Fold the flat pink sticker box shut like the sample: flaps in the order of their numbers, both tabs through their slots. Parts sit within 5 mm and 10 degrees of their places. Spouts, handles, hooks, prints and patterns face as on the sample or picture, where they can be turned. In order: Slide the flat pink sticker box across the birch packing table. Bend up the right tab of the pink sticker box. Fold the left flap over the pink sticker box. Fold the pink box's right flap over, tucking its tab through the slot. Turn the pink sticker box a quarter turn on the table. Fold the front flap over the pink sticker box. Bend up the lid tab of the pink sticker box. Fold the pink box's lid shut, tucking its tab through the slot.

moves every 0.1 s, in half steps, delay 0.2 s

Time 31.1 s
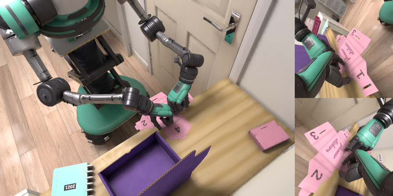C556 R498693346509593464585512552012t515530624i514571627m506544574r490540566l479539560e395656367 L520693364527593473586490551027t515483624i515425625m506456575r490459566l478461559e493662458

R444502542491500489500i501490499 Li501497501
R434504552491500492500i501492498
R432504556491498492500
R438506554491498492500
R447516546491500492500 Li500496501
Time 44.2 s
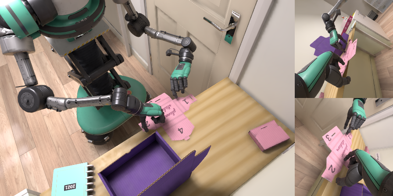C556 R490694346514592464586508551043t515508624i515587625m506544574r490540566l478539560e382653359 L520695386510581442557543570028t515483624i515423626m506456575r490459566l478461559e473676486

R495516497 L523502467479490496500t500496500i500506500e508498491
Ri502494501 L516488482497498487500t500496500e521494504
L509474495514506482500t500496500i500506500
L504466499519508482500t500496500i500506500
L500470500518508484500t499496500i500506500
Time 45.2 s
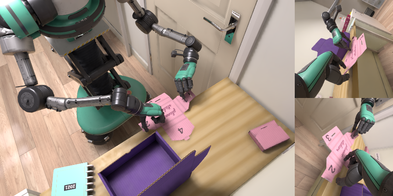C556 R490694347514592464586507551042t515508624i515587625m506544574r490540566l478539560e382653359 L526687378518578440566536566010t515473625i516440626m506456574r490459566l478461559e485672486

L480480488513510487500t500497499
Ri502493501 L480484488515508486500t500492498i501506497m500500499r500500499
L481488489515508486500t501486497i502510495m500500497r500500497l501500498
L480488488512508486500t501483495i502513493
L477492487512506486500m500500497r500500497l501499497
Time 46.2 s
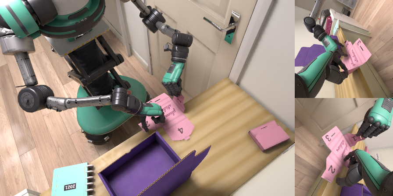C556 R490694347514592464586507551042t515508624i515586626m506544574r490540566l478539560e382653359 L516680373536584459577498563000t515465623i519453623m506456570r490459562l479460556e494666479

L488504491511500489500t501488496i500513494m500500497r500499497l500499498
L488508491511500489500t502487496i501514494m500500497l500499498
L490512490513500487500
Ri502493500 L492516493512500486500m500499498r499499498l500499499
L496520495512500486500
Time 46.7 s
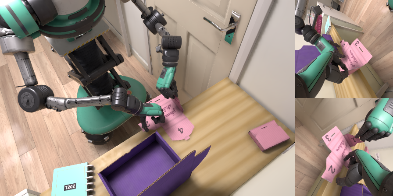C556 R490694347514592464586507551042t515508624i515586626m506544574r490540566l478539560e382653359 L512680371547582469575481563000t515465623i519454624m506456565r490459558l479459553e496665475

L499524496510500490500
L499524496507500492500
L500524497505500493500
Ri503494500 L500522497505500493500
L500514497
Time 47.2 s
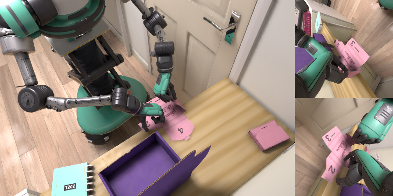C556 R490694347514592464586507551042t515508624i515586625m506544574r490540566l478539560e382653359 L511685371556579476572467561000t514465624i518454624m506455563r490458556l478458551e496664472

hold
Lt504486495r500499499l500500499
hold
L503500500500500503500t503489497i502509496r500499500
Ri502493501 L507494502493502511500t501496499i501503499r500500501l500500501
L512484509485504520500t500501500i499500500e496506524
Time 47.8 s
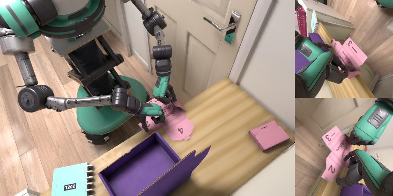C556 R490694346514592464586507551042t515508624i515586625m506544574r490540566l478539560e382653359 L511687371559578478571464560000t514465623i518454624m506455563r490458556l478458551e495665471

L516480520480506526500t500502500i499499500r500501500
L517480532477506528500t500503500i499499500
L514488537480502523500i500498501
L510494535486496518500t501505500i499491501m500500502r500501501l501500501
L511502530490492516500t501508500i497480502m500501505r500501502l500500503
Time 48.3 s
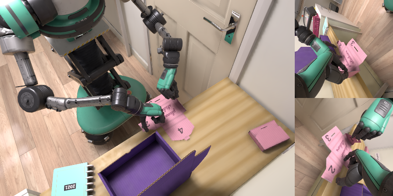C556 R490694346514592464586507551042t515508624i515586625m506544574r490540566l478539560e382653359 L513684373546583467577481561000t514467624i517453624m506455563r490458556l478458552e495666479

L515504526487490515500t501506501i498485501m500500506r500501506l501502505
Ri502493500 L533508530483490521500t500502500m500501504l500501503
L549510527477490526500t500498501m500500502l501502504
L553518497475496527500t500496500m500500502r500500502l501501503
L542524460475502527500t500496500m500500502r500500502
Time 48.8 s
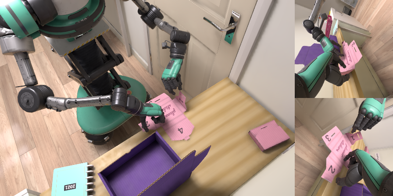C556 R490694347514592464586507551042t515508624i515586625m506544574r490540566l478539560e382653359 L517683382532584456575506566013t515475624i515437626m506456569r490460561l478460556e491668490

L525520447479506522500m500500502r500500502
L505512458482508516500m500500502r500500502l500500501
L491504466484510512500m500500502r500500502
L484504467484510512500m500500502
L481514466484516515500m500500502
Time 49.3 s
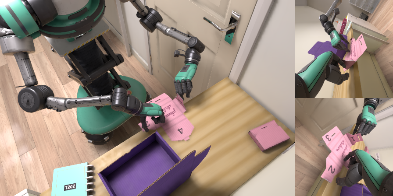C556 R490694347514592464586507551042t515508624i515585625m506544574r490540566l478539560e382653359 L525687376515579440571533562009t515470624i515436626m506456571r490460564l479461559e490669484

Ri502494501 L480522465487522515500
L478518469500518500500
L479508476512508480500
L483506485519500470500
Ri503495500 L490506490521500468500
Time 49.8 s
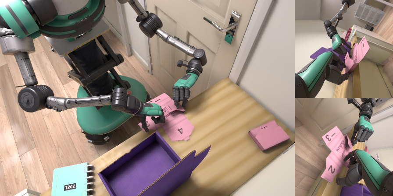C556 R490694347514592464586507551042t515508624i515585626m506544574r490540566l478539560e382653359 L519690367496572431575548546009t515470624i515437626m506456574r490460566l478461559e490668473

L495508494518500471500
L498508497513500477500
L499506498509500488500
hold
hold
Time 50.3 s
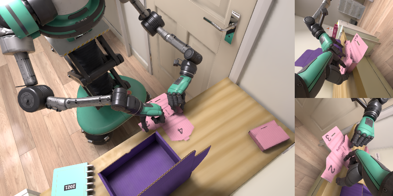C556 R490694346514592464586507551042t515508624i515586625m506544574r490540566l478539560e382653359 L517692365516580442584520551009t515470624i515436626m506456574r490460566l478461559e493667474

Rt500502500i501494500 L503508500500500500500
Rt500504500i500494500 L503510500i500501499
Rt500504500 L504512502
R495512497t500504500 L506512501
R493494495t500504500 L504512502
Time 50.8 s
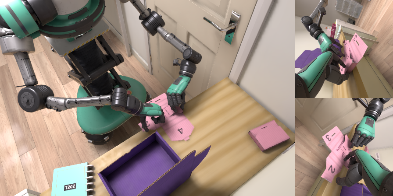C556 R490694347514592464586507551041t515509624i514586625m506544574r490540566l478539560e382653359 L518692365517580443584518551009t515470624i515435626m506456574r490460566l478461559e493667474

R488478497500500503500
R478474507504500489500t500503500i501494500 Li500504499
R465486520507502477500t500503500i500496500 Li500504500
R450496534509502470500t500502500
R443500544511502469500t501508499i501491499m500500498r500500498l501500498 Li500505500
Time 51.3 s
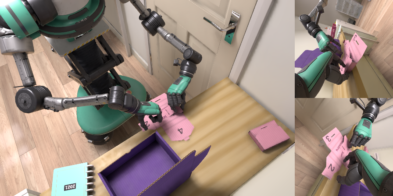C556 R488690347515592464586505551032t515514624i515580625m506544574r490540566l478539560e379653358 L518692365517580443584518550010t515470624i515434625m506456574r490460566l478461559e493667475

R447500546511500469500t500501500i500499500m499500500r500501500l501500500 Li501505499
R457504539511500469500i500501500m500500501r500500501 Li501506499
R473514527511500471500m500500501r500500501l500500501
R486528518513500475500
R496532511514500476500
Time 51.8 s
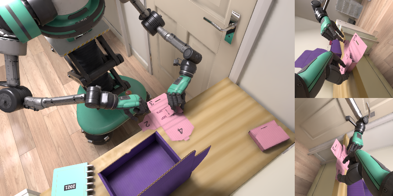C556 R477689357538588471584480550024t515519624i516573625m506544573r490540565l479539559e354657363 L518692365517580443584518550009t515470624i515435626m506456574r490460566l478461559e493667475

R498534507514500479500 Li501506498
R500522500
Li501507498
R502500499502500499500
Li500502500
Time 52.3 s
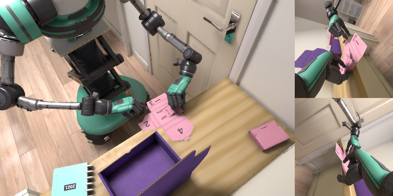C556 R474696361556580481578457546028t515517624i515576625m506544574r490540566l479539560e347658366 L518692365517580443584518551009t515470624i515436625m506456574r490460566l478461559e493667475

R500502500 Li500501500m500501499r500500499
Ll501500499
Re502518522 Lt500499500
Re504538545 Lm500500499
Re510548561
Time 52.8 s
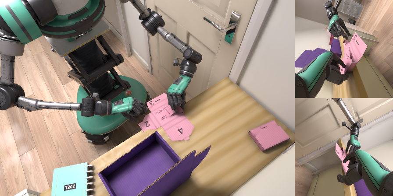C556 R474696361557580481577456546028t515517624i515576625m506544574r490540566l479539560e347658366 L518692365517580443584518551009t515470624i515436625m507456573r490460565l479461559e493667475

Re515550567
Re521546572
Re527544573
Re533540575
R501502502e539536579
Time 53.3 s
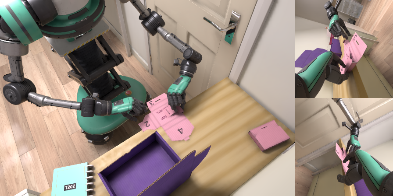C556 R474696361557580481577456546028t515517624i515576625m506544574r490540566l479539560e350669381 L518692365517580443584518551008t515470624i515435625m507456573r490460565l479461558e493667475

Re543528575
Re532516551
hold
hold
R502502496500500500500t500502500
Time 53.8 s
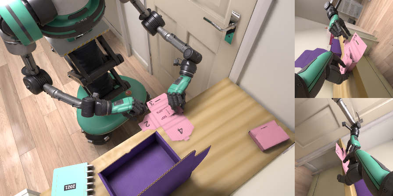C556 R474696361557580481577456546028t515517624i515576625m506544574r490540566l479539560e359677399 L518692365517580443584518551008t515470624i515435625m507456573r490460565l479461558e493667475

R508504481504502489500t500506500i500496500 Lt501495499i501506499m500500499r500500499l500500499
R514506466507504477500 Lt501493498i501508498m500500497r500500497l500500497
R516506459503508475500t500505500i500496500e506500495
R516502462494510482500t500504500i500496500e500498487 Li501507498m500500497r500500497
R516488478487510500500t500504500e497496480 Lt500496499m500500497r500500497l500499498
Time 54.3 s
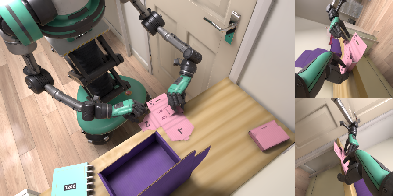C556 R476697358563576482574449543022t515521624i515574625m506544574r490540566l479539560e361677399 L518692365517580443584518551007t515468624i515436625m507456572r490460564l479461557e493667475

R515474496484508518500t500504500i500496500 Lt500495499m500500497
R514462505482508529500t500504500i500496500 Lt501493498i502509498m500500497r500499498l500499498
R513456507480508533500t500505500 Lt501492498i502510498m500500497r500499498l500499498
R520454512481510535500t500499500i500496500 Lm500500497r500499498l500499498
R528458516484512535500i500496500e553494474 Lr500499498l500499498
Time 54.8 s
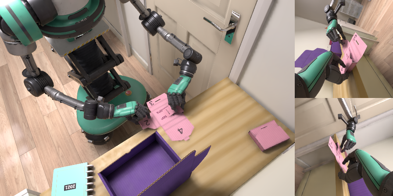C556 R479692353558576470579457543015t515526625i516569625m506543574r490540566l479539560e362676394 L518692365517580443584518551007t515468624i515436625m507456567r490460560l478460554e493667475

R536468520484510535500e562486462 Lt500494499i501508498m500499498
R539478520484508535500i500496500e563478451 Lt500496499i501506498m500499500r499499499
R539486520486508534500i500496500e565474450 Lt501497500i501505499m500500501r499499501l501501501
R534494517486508531500i500496500e560470453 Lt500498499i500504499m500501503r500500502l501501502
R524498512490506526500i500496500e548470457 Lt500499500m500501504r500501503l501501503
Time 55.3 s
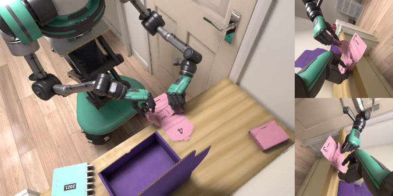C556 R486683357530584454591490540014t515525625i516564625m506543574r490540566l479539560e376673387 L518692365517580443584518551007t515468624i515436625m507455564r490458557l478458552e493667475

R516498508490502520500i500496500e534472463 Li500503500m499500504r500501503l500501503
R509502505494500518500i500495500e528476471 Lm499500503r500501503
R509504505495500514500i500495500e524478479
R511506504495500514500i501495500e525480483 Lt500498499i500504499m500500502l501500501
R508508504495500516500i501495500e528480483 Lr500500501
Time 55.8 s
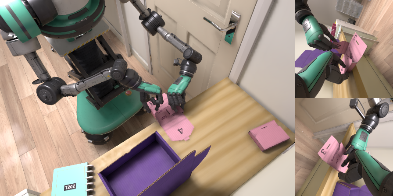C556 R490682359509583444592514536011t515525625i516558625m506543574r490540566l479539560e387666376 L518692365517580443584518551008t515469624i515436626m506456568r490459561l478460555e493667475

R507514502494500518500t500505499i500498499 L502512499499500506500t500498500m500500502r500500501l501500501
R506518501494500518500t501510498i501494497m500500498r500500498l500500499 L503512500496500511500t500499500i500503499m500500502r500500501l500500501
R502520499495500514500t501516496i502489494m500500497r500500497l501500497 L503512500494500515500r500500501l500500501
R499522498496500511500t501517495i502488494m500500497r500500497 L503510500494500515500r500500501l500500501
R499522498496500508500t501512496m500500497r500500497l501501497 L503508500494498512500
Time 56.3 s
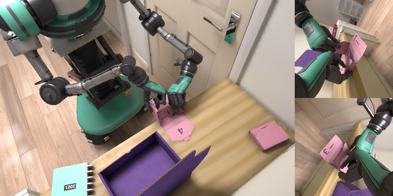C556 R492685360497580440589530534004t515528624i517551624m506544574r490540566l479539560e394662373 L518692365514580441584522550007t515469624i515436625m506457571r490459563l479460557e493667474

R500524497498498507500t502511497m500500497r500500497l501500497 L502508499494498512500t501498500m500500501
R507518487m500500497r500500497 L509508488496498508500i501504500
R514510476501496502500t503513496i501494498m500500497r500500497l500500498 L516506478498496504500m500499500
R518504468500494500500t502514496i501493498m500500497r500500497l500500498 L518506471501494502500m500500499
R517502469500494500500i502491496m500500497l500500498 L518506471501494502500i500503499
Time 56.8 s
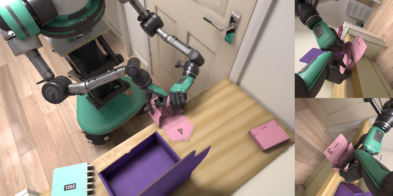C556 R492689359491578438587537534000t515534623i518545622m506544569r490540561l480539555e396661373 L519693365507577437580534549007t514468624i515436625m506457572r490459564l479460557e491668473

R512500480i502489495m500500497r500501498l500501498 L511506481
R505500493502498499500t503513496i502488495m500500497 Lm500500501
L502506499i500502500
R500502500m500501498r499501499l500501499 Lt501500500
Lr500500501l500500501
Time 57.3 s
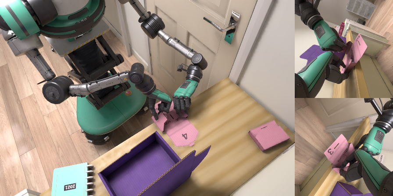C556 R495690353493578438585537537000t515535623i519546623m506544564r491541558l479540552e398659372 L522693359508577437578534552006t514468624i515436625m506457571r490459564l479460557e493666468

hold
R498506497t504514496r500501499l500501499 Lm500500501
R493512495
R493516495
R496516495
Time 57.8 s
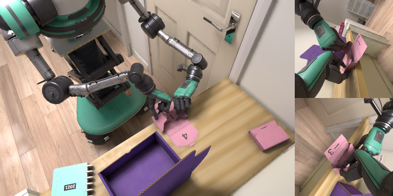C556 R495690353494578438585537537000t514535623i518546623m506545562r490541557l478541551e398659372 L522693359508577437578534552006t514468624i515436626m506457572r490459564l478460558e493666468

R498512497
hold
hold
hold
R494494492503500490500t502507498i501494498
